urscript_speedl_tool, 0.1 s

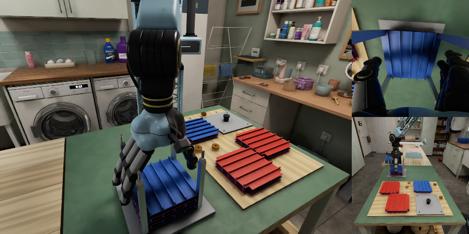R -34 322 344, 0 100 1, -89 0 -46, 149, tips 0 -88 176, 30 95 177, 0 84 179, -30 99 175. Base. Camera 413, 0 44 90, 100 -1 0

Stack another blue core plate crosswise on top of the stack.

speedl(in_tool([0.001, -0.006, -0.273, 0.00, 0.00, 0.00]), a=5)
rq_move(0)
set_thumb([0.000, 0.000, 0.000])
set_index([0.000, 0.130, -0.070])
set_middle([0.000, 0.013, 0.003])
set_ring([0.000, 0.110, -0.070])
set_base([0.000, 0.000, 0.00])
